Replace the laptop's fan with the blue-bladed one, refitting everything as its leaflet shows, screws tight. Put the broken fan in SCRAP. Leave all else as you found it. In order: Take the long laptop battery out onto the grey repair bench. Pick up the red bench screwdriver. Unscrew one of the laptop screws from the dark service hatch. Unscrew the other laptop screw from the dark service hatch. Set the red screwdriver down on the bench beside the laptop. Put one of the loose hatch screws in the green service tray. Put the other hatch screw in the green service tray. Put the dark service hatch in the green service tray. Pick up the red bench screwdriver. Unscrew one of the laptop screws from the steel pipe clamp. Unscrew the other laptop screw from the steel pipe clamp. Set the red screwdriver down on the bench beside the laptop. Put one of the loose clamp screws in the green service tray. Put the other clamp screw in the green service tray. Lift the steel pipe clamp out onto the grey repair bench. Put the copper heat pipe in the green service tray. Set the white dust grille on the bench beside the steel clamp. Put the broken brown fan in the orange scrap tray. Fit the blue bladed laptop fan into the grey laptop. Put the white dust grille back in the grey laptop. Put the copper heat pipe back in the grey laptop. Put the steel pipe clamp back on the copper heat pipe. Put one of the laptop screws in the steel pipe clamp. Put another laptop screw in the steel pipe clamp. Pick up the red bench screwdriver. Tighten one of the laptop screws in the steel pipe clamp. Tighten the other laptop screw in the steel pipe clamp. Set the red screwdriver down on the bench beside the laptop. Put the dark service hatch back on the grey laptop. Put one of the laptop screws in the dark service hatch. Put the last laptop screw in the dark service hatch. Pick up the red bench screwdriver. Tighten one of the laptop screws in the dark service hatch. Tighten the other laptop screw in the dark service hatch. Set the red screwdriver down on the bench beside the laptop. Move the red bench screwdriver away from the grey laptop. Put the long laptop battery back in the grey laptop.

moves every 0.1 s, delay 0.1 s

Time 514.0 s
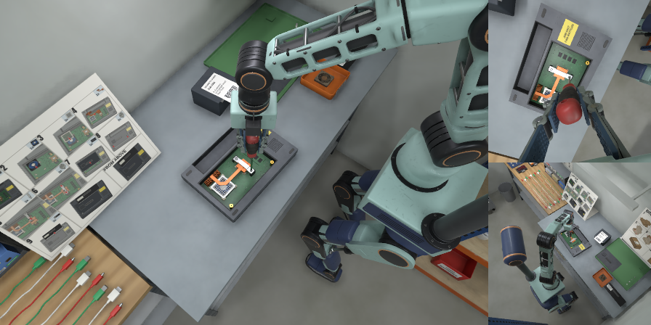C563 R505677350500600500600500493031e584569341

R500500500500495500500
hold
hold
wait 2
R500499500
R500498500
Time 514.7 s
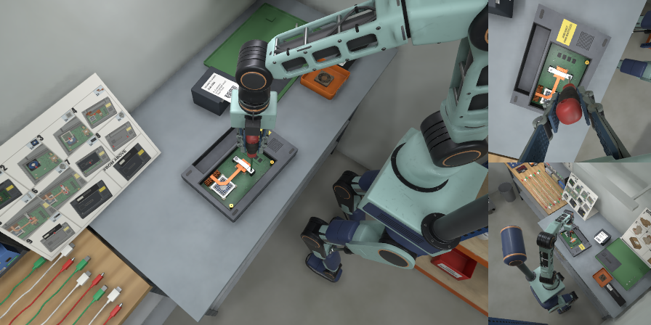C563 R505677351500600500600500493031e584569341

R500496500
R500495500
R500496500
hold
hold
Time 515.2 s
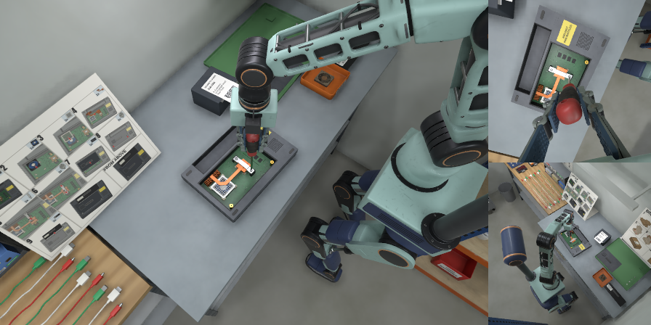C563 R505675351500600500600500494031e585569341

hold
R499500500500496500500
R499497500500477500500
R499495501500456500500
R499495503500447500500
R497496504500446499500
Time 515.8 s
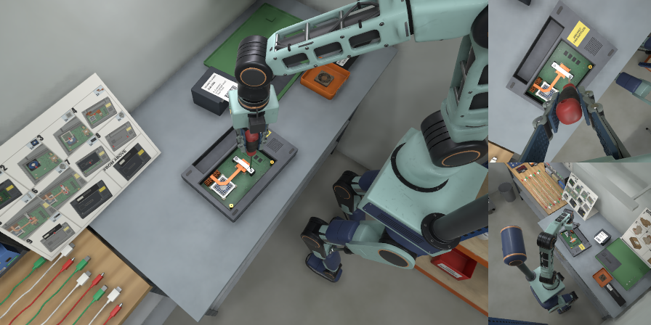C563 R505674351500600500596500528031e585569342

R495497505500446499500
R494498507499445499500
R494499508499445500500
R493498509500444500500
R492499508500444500500
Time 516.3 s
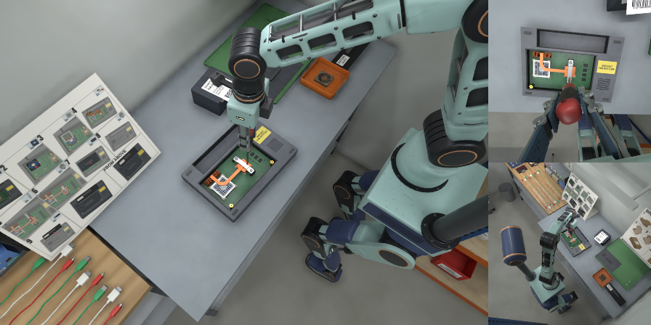C563 R502673354500600500526500597031e583570346

R491500508500444500500
R491500509500445500500
R492499509500445500500
R492500508499445500500
R492501507499445500500
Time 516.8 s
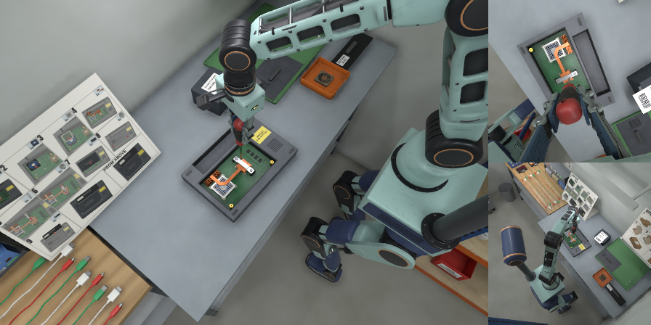C563 R498673358500600500429500571031e580572351

R493502506500445500500
R494502504500445500500
R495503503500444500500
R497504502500448500500
R498503501499468500500
